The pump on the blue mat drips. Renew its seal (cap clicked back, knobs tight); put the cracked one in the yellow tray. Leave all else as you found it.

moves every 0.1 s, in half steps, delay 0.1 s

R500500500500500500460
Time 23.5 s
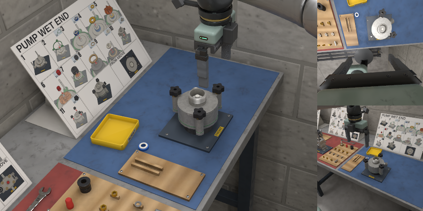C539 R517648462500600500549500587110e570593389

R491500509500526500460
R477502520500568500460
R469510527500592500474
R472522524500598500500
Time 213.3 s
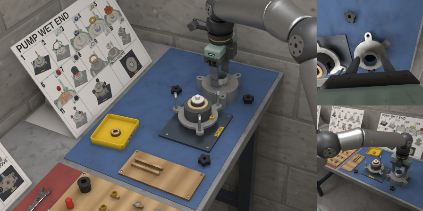C539 R525698522500600500550500587063e563621442

hold
R500500500
R500500500500500500460
R500500500500500500460
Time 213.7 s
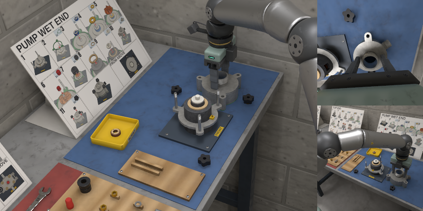C539 R525699522500600500550500587063e563621442

R500500500500500500460
R500500500500500500490
R500500500500500500490
R500500500500500500490
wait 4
R500486500
R500474500e508496497
R500466500
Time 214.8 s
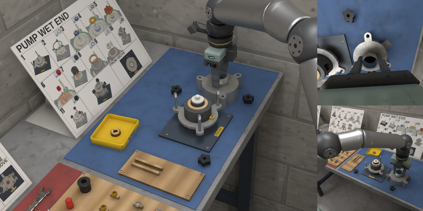C539 R525699522500600500550500587045e563621442

R500460500
R497442496
R496422494
R492414485
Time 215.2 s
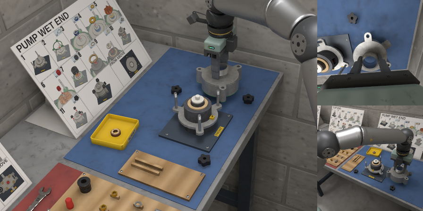C539 R525689522500600500550500587045e564619441

R486416475
R479430458
R471446443
R464468430
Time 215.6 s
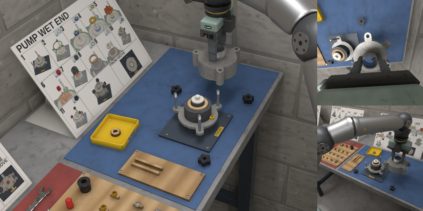C539 R522672516500600500550500587045e563614435

R460486424
R459496421
R459500421
R463504427
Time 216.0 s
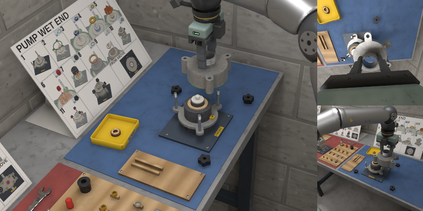C539 R514668500500600500550500587045e563606423

R468506439
R482504464
R495500488
hold
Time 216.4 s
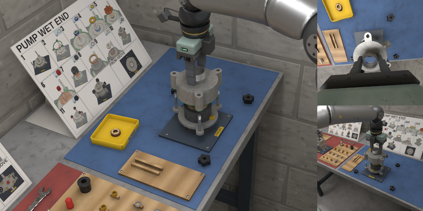C539 R507670487500600500550500587045e562602415

hold
hold
R500514500
R500528500
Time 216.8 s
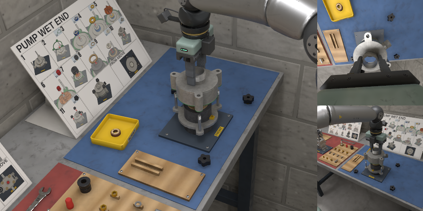C539 R507670487500600500550500587045e562603416

R502526501
R502516501
R500510500
R500512500
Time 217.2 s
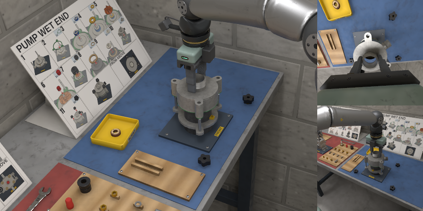C539 R507676487500600500550500587045e562603416

R500524500
R500536500
R500540500
R501538498e503506513
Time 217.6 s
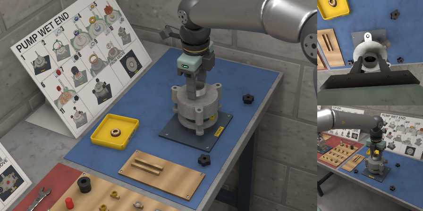C539 R507683487500600500550500587045e562603417

R500526500
R502512501
R498502499
hold
hold
